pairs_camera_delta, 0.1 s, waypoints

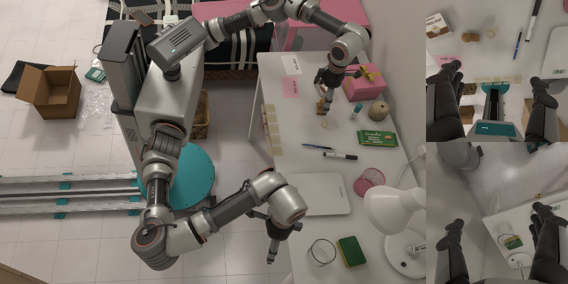R 182 280 1020, 0 54 84, 24 -82 52, 125, tips 0 -72 145, 23 70 147, 0 70 147, -23 70 147. L 412 -174 1271, -2 52 85, -10 85 -52, 125, tips 0 73 145, 23 -70 147, 0 -70 147, -23 -70 147. Base. Camera 1215, 2 -52 -85

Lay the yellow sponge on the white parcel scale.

R: position x=+70 y=-21 z=+59 rotation rx=-5.0 ry=+12.2 rz=+10.2 grip=-31 thumb thumb_x=+0 thumb_y=+15 thumb_z=-1 index index_x=+0 index_y=-19 index_z=-1 middle middle_x=+0 middle_y=-19 middle_z=-1 ring ring_x=+0 ring_y=-19 ring_z=-1 | L: position x=+40 y=-21 z=+90 rotation rx=+0.3 ry=-7.2 rz=-11.6 grip=-31 thumb thumb_x=+0 thumb_y=-15 thumb_z=+0 index index_x=+0 index_y=+19 index_z=+0 middle middle_x=+0 middle_y=+19 middle_z=+0 ring ring_x=+0 ring_y=+19 ring_z=+0 | base forward=+0 left=+0 turn_left=+0.0
